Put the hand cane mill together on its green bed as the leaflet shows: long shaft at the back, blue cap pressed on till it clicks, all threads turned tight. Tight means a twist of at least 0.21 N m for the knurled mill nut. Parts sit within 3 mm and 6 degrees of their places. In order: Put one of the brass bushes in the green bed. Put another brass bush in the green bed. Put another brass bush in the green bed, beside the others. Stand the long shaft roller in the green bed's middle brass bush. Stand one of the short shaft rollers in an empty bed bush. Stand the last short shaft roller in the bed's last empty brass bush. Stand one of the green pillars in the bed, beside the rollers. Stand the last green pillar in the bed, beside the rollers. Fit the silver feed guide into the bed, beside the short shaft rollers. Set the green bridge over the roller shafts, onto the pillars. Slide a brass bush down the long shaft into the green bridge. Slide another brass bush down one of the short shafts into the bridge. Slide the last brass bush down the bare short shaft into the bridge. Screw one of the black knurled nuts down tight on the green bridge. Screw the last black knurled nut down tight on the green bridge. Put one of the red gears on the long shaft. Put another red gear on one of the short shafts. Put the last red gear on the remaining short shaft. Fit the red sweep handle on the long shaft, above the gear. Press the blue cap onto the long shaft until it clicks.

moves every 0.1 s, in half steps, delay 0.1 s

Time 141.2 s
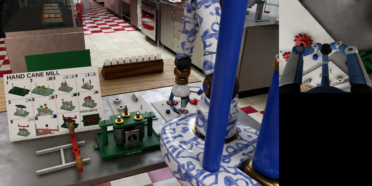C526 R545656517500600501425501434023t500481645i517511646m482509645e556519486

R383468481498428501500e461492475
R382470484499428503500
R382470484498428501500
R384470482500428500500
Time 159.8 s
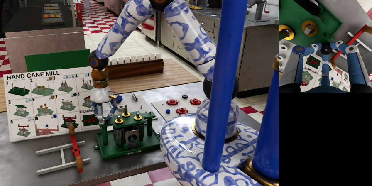C526 R463639469500600497405499468023t500482645i519510646m483509645e519519455

R501498497500616500500
R499498498500614500500
R498498497500614500500
R498498497501616502500i472486482
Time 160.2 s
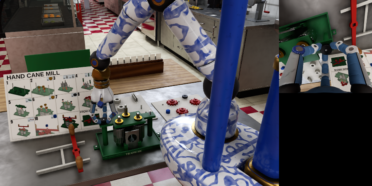C526 R463639469499600498416500554023t500482645i519510646m482508646e518519448

R498498497503616501500e490504456
R497498499500616500500
R497498499500616500500
R497498499500614500500
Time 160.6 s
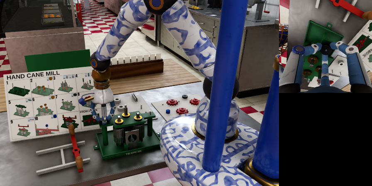C526 R463639468498600500478500598023t500482645i518511646m482508646e516520439

R496498501503614501500t500519489m527486482
R496498501503616501500
R497498502500616500500
R497498502500616500500t500514493i479488488m522489488e481522455
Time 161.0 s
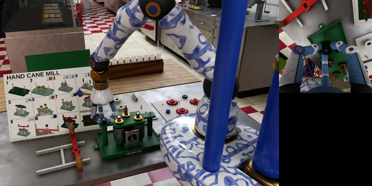C526 R463639468499600502570499571023t500482645i518511646m482508646e513522431

R497498502502616499500t500505498i492496497m508496497
R498498501502608499500t500499500i501500500m499500500
R499498503501566502500t500499500i500501500
R499500503501522502500t500498499i500501499m499500499
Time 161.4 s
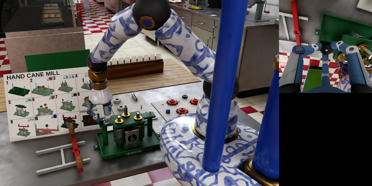C526 R463639469501600502600499492026t500481645i520512646m481510647e509527422

Rt500498500i501501499m499500499
Rt500497500m498500499
hold
Rt500499500m499500500
R502500499t500499501m499502501
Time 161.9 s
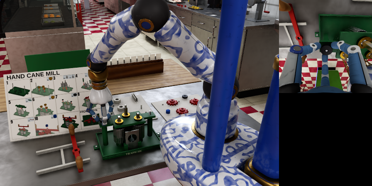C526 R462639469501600502598500483032t500477645i522513646m478510646e508528421

R503500498t500497501i501500501m499502501
Rm499502501
Rt500497501
Ri501500500m499501500
hold
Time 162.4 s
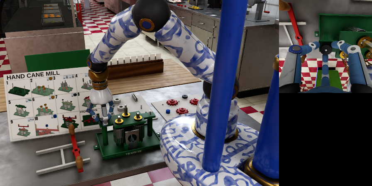C526 R463639469501600503599500483036t500474646i523513647m477512647e509527421

R500498500500474500500
R502496499499426498500m500501500
R502494499499394498500
R502492499500386500500
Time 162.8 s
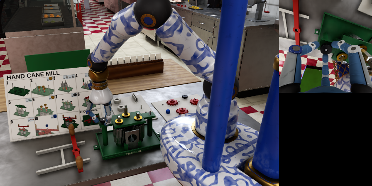C526 R463638468501600502598499520037t500474646i523513646m477513647e510526424

R502492499500384500500
R503494501500384500500
R501496502498386501500
R501498502498386501500
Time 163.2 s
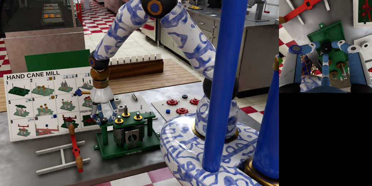C526 R463637468499600502556499583037t500474646i523513646m477514647e514521432

R503500501499384498500
R503500501499384498500e508494529
R501500502500384500500
R501500502500384500500
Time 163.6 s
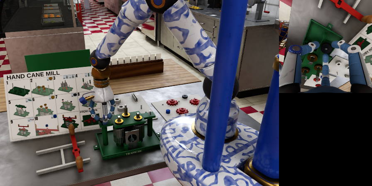C526 R463637468498600499460500592037t500474646i523513646m477514647e517519440

R501498502499386498500
R499498503499386498500
R499500503498384501500
R499500503498384501500
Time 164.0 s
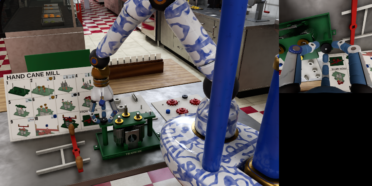C526 R463637469499600498404500527037t500474646i523513646m477514647e519518448

R499500503500384500500
R498500501499384498500
R497500499499386498500
R500500500500386500500e504504519
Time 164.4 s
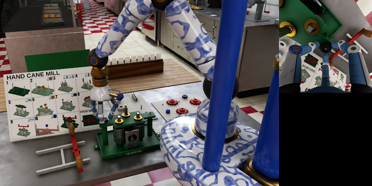C526 R463637469501600497419500442037t500474646i523513646m477514647e520519455

R500500500500384500500
R500500500500384500500
R498502501500386500500
R497504499500386500500
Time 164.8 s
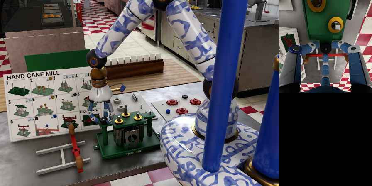C526 R463637469503600499494500400037t500474646i523513646m477514647e521520460

R499506498500384500500t500505500i496498500m504497500
R499508498499384498500
R499504498500414500500t500505500i496498500m504497500
R500502500t500503500i496498500m504498500
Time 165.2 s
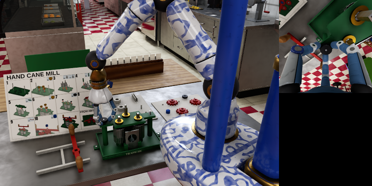C526 R462638469503600501572499430030t500478646i521512647m480511647e522522466

R501500502500520500500t500505498i492495497m508496497
R501500502500570500500t500512494i483489491m517491491
R501502502500602500500t500517491i477487486m524487485e490494471
R501500502500614500500m522486486
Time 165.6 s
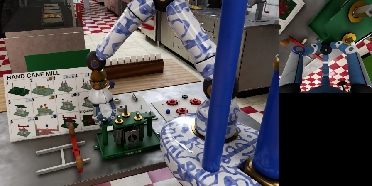C526 R463639469503600501559499419026t500481646i519511646m482511647e522521466

R501498502500616500500t500517491i475488485m524485485
R503498501501616502500t500519490i473487483m525485483
R503498501503614501500m526485483
R503498501500614500500i473486483
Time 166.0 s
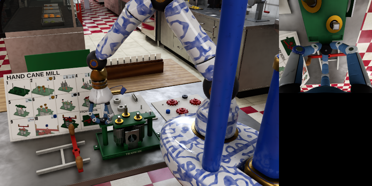C526 R463639469502600499475499403024t500481645i519510646m482509646e520520460

R503498501500616500500
R503498498500616500500
R503498498500616500500
R503498498500616500500e492496464
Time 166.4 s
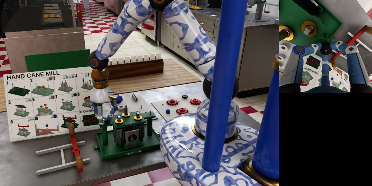C526 R463639469501600497405500468024t500481645i518511646m482509646e519519454

R502498496500616500500
R501498497500614500500
R501498497500614500500
R501498497502616499500
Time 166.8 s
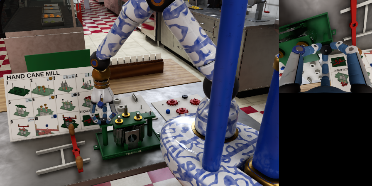C526 R463639469499600497410500544024t500482645i518511646m482509646e517519447

R501498497502616499500
R501498497501616502500i473487483
R499498498501616502500
R499498498500616500500
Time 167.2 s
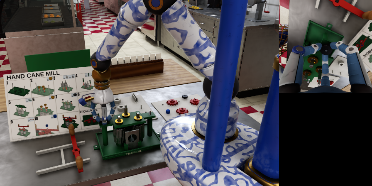C526 R463639468497600500489500599024t500482645i518511646m482509646e516519440

R499498498500614500500e486514454
R497498499502614499500
R497498499502616499500
R498500501501616502500
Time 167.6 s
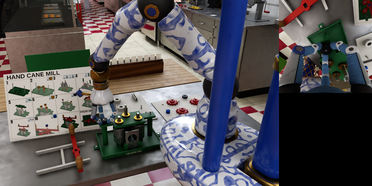C526 R463639468499600502570499571024t500482645i518511646m482509646e512522430

R498498501501616502500t500510496i485493493m514492493
R498498501500616500500t500501500i500500501m501500500
R500500500500588500500t500499500i501500500m499500500
R500500500502542499500t500499500i501501500m499500500
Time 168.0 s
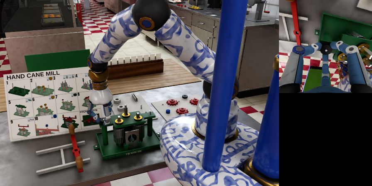C526 R463639469500600502600500501026t500481646i519511646m481510646e509527422

Rt500498499i500501499m498500499
R500500500500500500500t500498499i501502499m498501499
Rt500497499
Rt500498500m498501500
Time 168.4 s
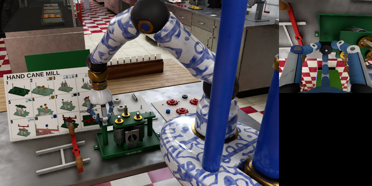C526 R463639469501600502598499483031t500478645i522512646m479511645e508528420

R502498499500472500500t500498501m498501501
R502496499500426500500t500497502i501500501m498501501
R503492501500396500500m499501501
R503492501500386500500
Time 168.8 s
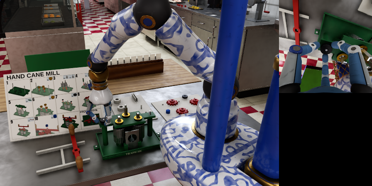C526 R463639468500600503598499520035t500475646i523513646m477512646e510526423

R502494499500384500500t500499500
R500496500499384498500m500501500
R501496502499384498500e514486534
R503498501498384501500
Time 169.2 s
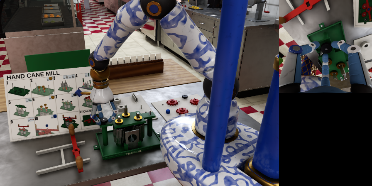C526 R463638468499600502556499583037t500473647i523513647m477513647e514521432

R502500499498384501500
R501500502500386500500
R501498502500386500500
R501498502499384498500
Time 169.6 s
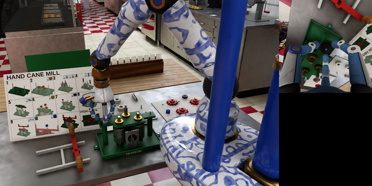C526 R463637468497600500460499592037t500473647i523513647m477514647e517519440

R501500502499384498500
R499500503499386498500
R499498503500386500500e504500527
R501500502498384501500
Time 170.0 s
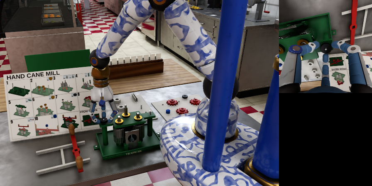C526 R463637469499600498404500527037t500473647i523513647m477514647e519518448

R500500500499384498500
R498500501499386498500
R498500501500384500500
R498500501500384500500
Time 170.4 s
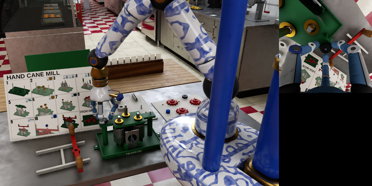C526 R463637469501600498413500451037t500473647i523513647m477514647e519519454

R498500501500386500500
R498500501499386498500e504506519
R500502500499384498500
R499504498500384500500
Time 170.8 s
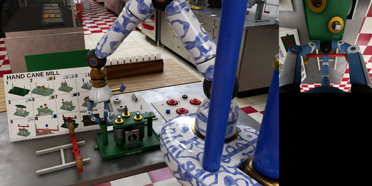C526 R463637469503600499494500400037t500473647i523513647m477514647e520520459

R499506498498384501500t500506500i495497500m505497500
R499508498498384501500t500511500i490495500m509494500
R499504498500412500500t500506498i492496497m508495497
R500502500500460500500t500512494i482489490m518490490
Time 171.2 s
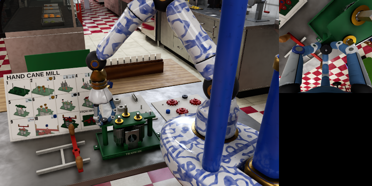C526 R463639469502600501566499425028t500479647i520512647m480511647e522521466

Rt500520488i472482480m528486481
R500500500500502500500t500522488i471481479m530485480
hold
Rm529487481
